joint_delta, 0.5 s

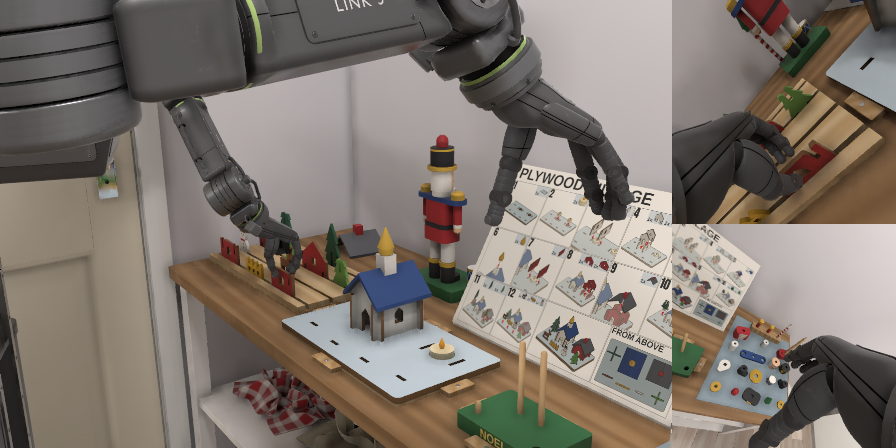R joints 66 84 -60 111 72 -63 29, 500 -400 1117, 0 0 -100, 100 0 0, 81, tips 13 -10 103, 18 89 104, 3 90 105, -11 90 102, -24 88 86. L joints 64 72 -123 117 -1 -61 114, 363 370 820, 0 13 -99, -93 -36 -4, 20, tips 13 -23 105, 20 -55 105, 5 -56 105, -9 -34 56, -18 -33 50. Torso joints 815. Base. Camera 203 -954 1280, 19 94 -27, 98 -21 -4

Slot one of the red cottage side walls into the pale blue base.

R500500500500500500500500 L500500500500501500500482t500490500i500509500m500509500r500500500l501500501 B500500500
